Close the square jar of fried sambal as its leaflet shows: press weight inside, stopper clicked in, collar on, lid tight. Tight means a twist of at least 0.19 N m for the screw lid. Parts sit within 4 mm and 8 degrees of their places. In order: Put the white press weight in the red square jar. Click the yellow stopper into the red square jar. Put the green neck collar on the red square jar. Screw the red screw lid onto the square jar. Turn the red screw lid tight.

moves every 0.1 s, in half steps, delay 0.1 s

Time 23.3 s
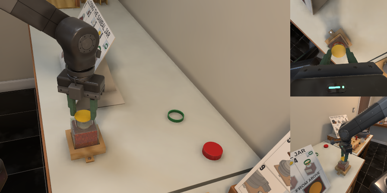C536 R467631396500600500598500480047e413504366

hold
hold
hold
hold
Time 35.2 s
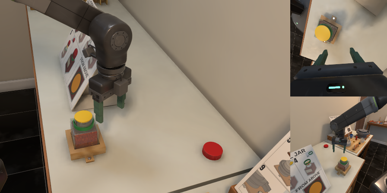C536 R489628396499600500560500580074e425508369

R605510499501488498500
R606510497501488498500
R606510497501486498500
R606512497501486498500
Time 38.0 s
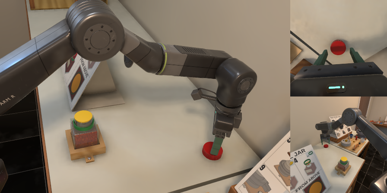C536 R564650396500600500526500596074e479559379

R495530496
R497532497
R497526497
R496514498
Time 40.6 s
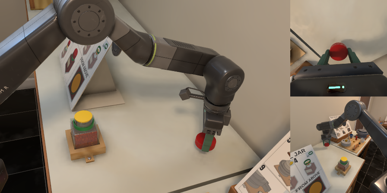C536 R554647395501600500516500599058e472547378

R405456499500486500500
R403458498500488500500
R402458500499488502500
R402460500499486502500
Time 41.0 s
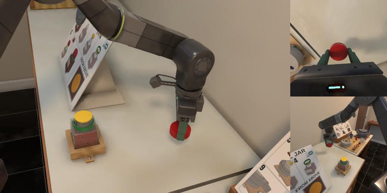C536 R533638395501600500506500600058e457529376

R402462500500486500500
R403460498500486500500
R403458498499486502500
R403460498499488502500
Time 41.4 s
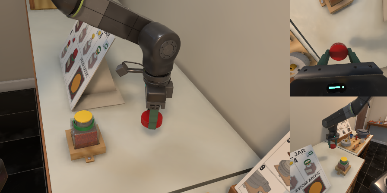C536 R512629396501600500495500600058e440516373

R402460500499488502500
R400466499501486503500
R399476499502486501500
R398488500500486500500
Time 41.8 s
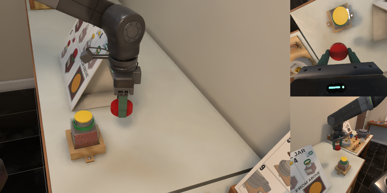C536 R491621396500600500485500599058e422507367

R402498500499488502500
R423514498499488502500
R449526498500488500500
R474524500502490501500
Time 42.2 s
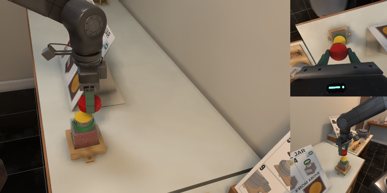C536 R470621396500600500476501597058e409502362

R489516500502494501500
R496508498
hold
hold
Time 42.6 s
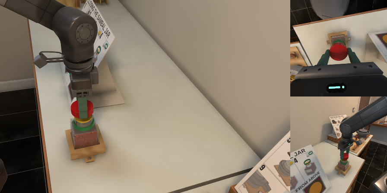C536 R467625396500600500471500596058e409502362

hold
R501500498
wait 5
R500500500
hold
hold
hold
R499510497
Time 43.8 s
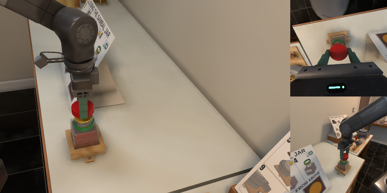C536 R467625396500600500471500596058e409502363

R499520497
R501526498
R501528498500498500500
R499522497
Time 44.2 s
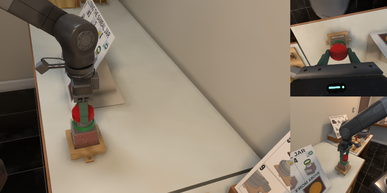C536 R467630396500600500471500596058e411503365

R498512499500500500500
R498504499
hold
hold
R501504498500528500500
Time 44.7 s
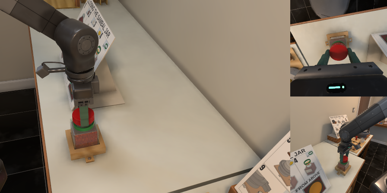C536 R467632396500600500470500595058e413504367

R501506498500558500500
R501506498500582500500
R500506500500596500500
R500506500500600500500
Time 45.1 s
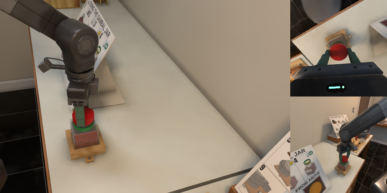C536 R467632396500600500508500600058e413504367

R500506500500602500500
R500506500500604500500
R503504499500602500500
R503504499500602500500
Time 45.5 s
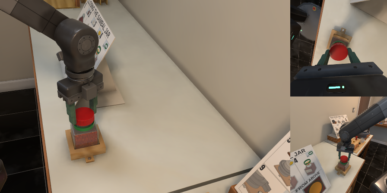C536 R467632396500600500575500566058e413504367

R503504499500602500500
R503504499500602500500
R503504499500604500500
R503504499500604500500
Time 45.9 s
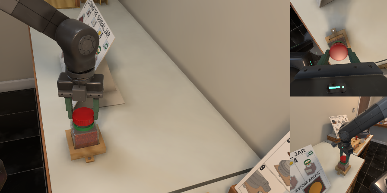C536 R467632396500600500600500496058e414504367

R503504499501602498500
R503504499501602498500
R503504499500602500500
R503504499500602500500
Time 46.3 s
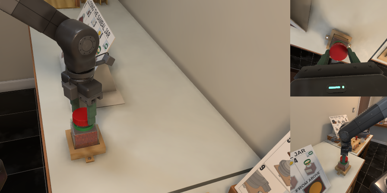C536 R467632396500600500568500427058e414504367

R502504496501604498500
R502504496501604498500
R502504496500602500500
R502504496500602500500
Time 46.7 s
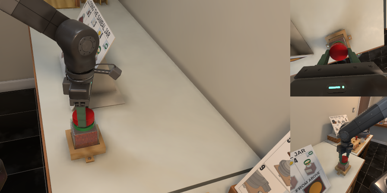C536 R467632396500600500497500400058e414504367

R502504496500602500500
R502504496500602500500
R502504496500602500500
R501504498500604500500
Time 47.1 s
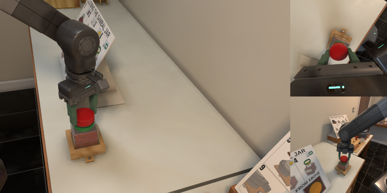C536 R467633396500600500429500430058e414504367

R501504498500604500500
R499504497500602500500
R499504497500600500500
R499504497500588500500
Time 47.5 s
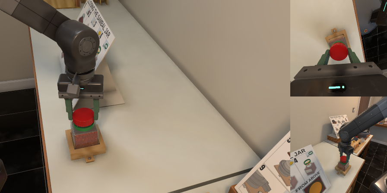C536 R467633396500600500400500500058e414504367

R499504497500570500500
R501504498500540500500
R502504496500514500510
R502504496500502500509
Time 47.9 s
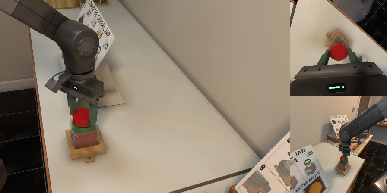C536 R467633396500600500413500549058e414504367

hold
hold
hold
hold
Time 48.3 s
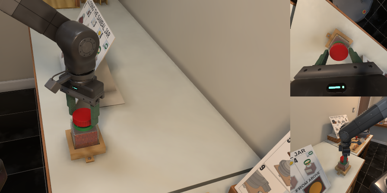C536 R468633396500600500413500549067e414505367

R498498499500496500500
R498498499500472500500
R498498499500442500500
R498498499500416500500
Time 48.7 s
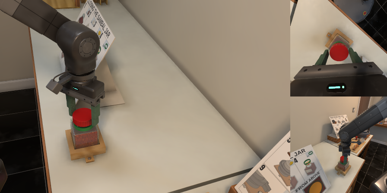C536 R468633396500600500409500541067e414505367

R500500500500400500500
R500500500500396500500
R501498498500394500500
R499498497500394500500
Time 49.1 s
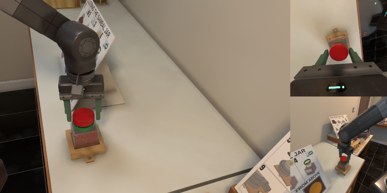C536 R468633396500600500404500472067e414505368

R499500497500394500500
R498500499500394500500
R500498500500394500500
R500498500500394500500
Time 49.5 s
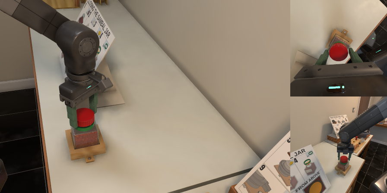C536 R467633396500600499455500411067e414505367

R499500497500394500500
R499500497500394500500
R499498497500394500500
R500498500500394500500
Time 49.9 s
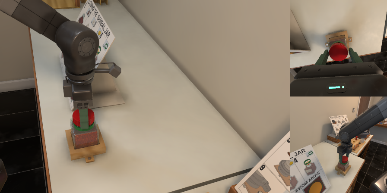C536 R467633396500600500533500406067e414505367

R500500500500394500500
R499500497500394500500
R499498497500394500500
R499498497500394500500
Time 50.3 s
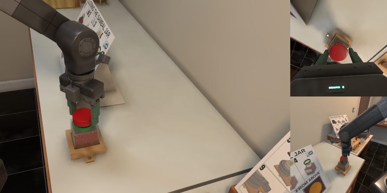C536 R468633396500600500591500459067e414505367

R498498499500396500500
R498500499500410500500
R500500500500428500500
R501500498500458500500
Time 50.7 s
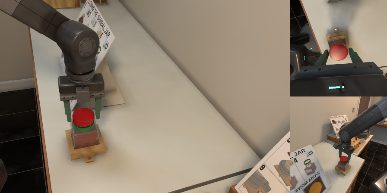C536 R467633396500600500594500534067e414504367

hold
hold
hold
R498498499500500500487
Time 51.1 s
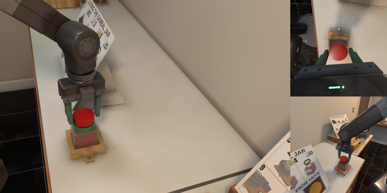C536 R468633396500600500586500550067e414505367

hold
hold
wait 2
R501500498500500500493
R501500498500516500504
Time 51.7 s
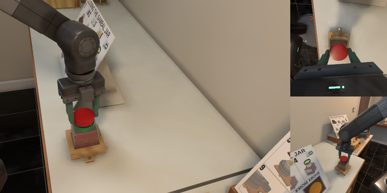C536 R467633396500600500586500551058e414505367

R501500498500542500500
R499500497500568500500
R499500497500586500500
R501500498500596500500
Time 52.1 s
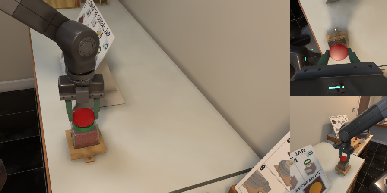C536 R467633396500600500599500515058e414505367

R501500498500600500500
R501500498500600500500
R501500498500600500500
R501500498500600500500
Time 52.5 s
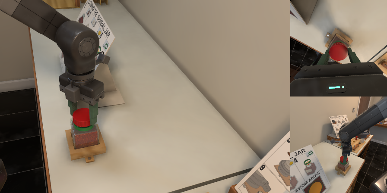C536 R467633396500600500582500443058e414505367

R501502498500600500500
R501502498500600500500
R501502498500600500500
R501502498500600500500
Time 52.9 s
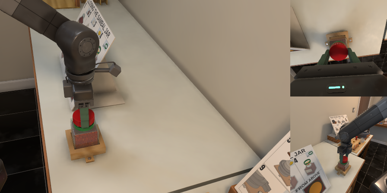C536 R467633396500600500520500402058e414505368

R501502498500600500500
R501502498500600500500
R502502496500600500500
R502502496500600500500
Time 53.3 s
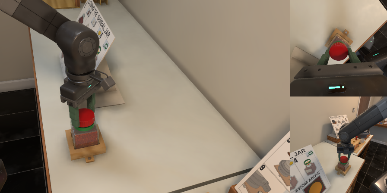C536 R467633396500600500446500416058e414505368

R502502496500600500500
R501502498500600500500
R501502498500600500500
R502502496500592500500
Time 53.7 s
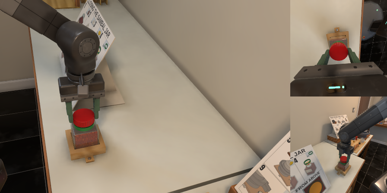C536 R467634396500600500403500476058e414505368

R502502496500578500500
R502502496500554500500
R499502497500526500500
hold
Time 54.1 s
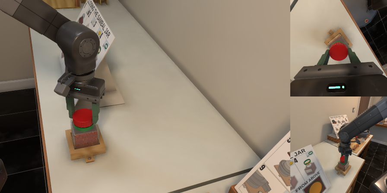C536 R467634396500600500403500524058e414505368

R502502496
hold
R502502496500504500518
hold
hold
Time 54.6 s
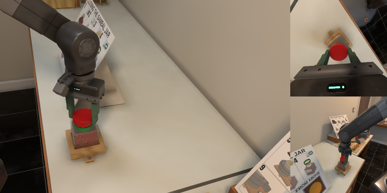C536 R467634396499600500403499526058e414505368

hold
R501502498
hold
R498492499
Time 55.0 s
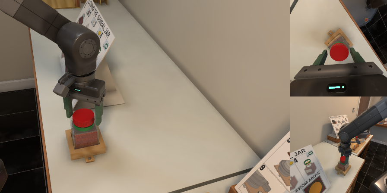C536 R468634396499600500404500527076e415505368

R499480497
R499462497
R499440497
R498432499
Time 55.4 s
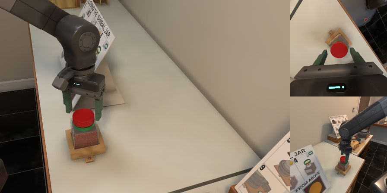C536 R468628396500600500404500527076e412504365

R498440499
R500456500
R501472498
R501486498
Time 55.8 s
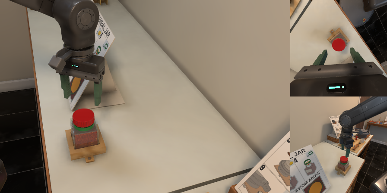C536 R467616396500600500404500527076e405501359

hold
hold
hold
hold
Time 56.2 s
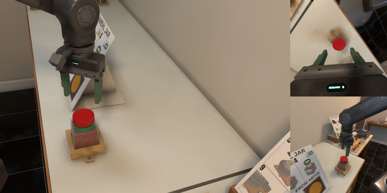C536 R468615396500600500404500527076e404501358

hold
hold
hold
hold
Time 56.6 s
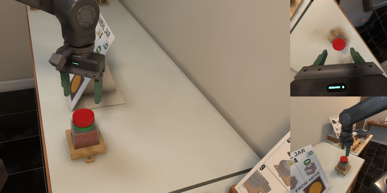C536 R468615396500600500404500527076e404501358

hold
hold
hold
hold
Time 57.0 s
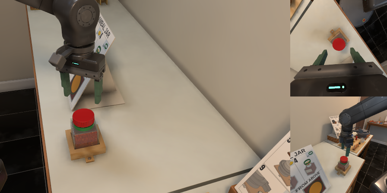C536 R468615396500600500404500527076e404501358

done
